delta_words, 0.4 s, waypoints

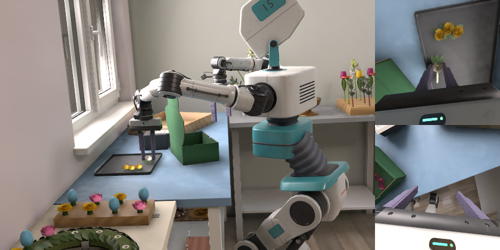R 138 423 2191, 0 100 0, 56 0 83, 128. L -200 516 1877, -1 100 0, -99 -1 13, 32. Base. Camera 543, -1 20 98, 100 7 0

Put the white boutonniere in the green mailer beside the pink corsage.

R right 0 L left 18 up 149 away 22 tipaway 2 cw 9 tipleft 11 close 1 B500500500
